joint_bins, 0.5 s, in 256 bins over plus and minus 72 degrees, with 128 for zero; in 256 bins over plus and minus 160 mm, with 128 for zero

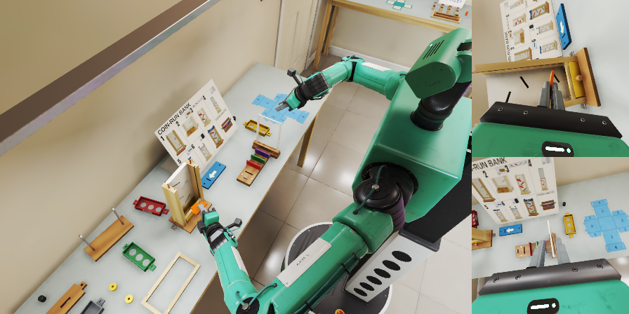R joints 61 41 -63 134 -141 103 74, 527 -151 1091, 62 0 -78, 0 -100 0, 22. L joints 63 71 -107 104 -83 -23 -127, 598 343 908, 82 -48 -30, -14 33 -93, 4. Torso joints 717. Base. Camera 178 753 1936, 33 -53 -78, -85 -53 -1

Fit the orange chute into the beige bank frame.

128 128 128 128 128 128 128 51 128 126 127 122 108 124 137 0 128 128 128 128
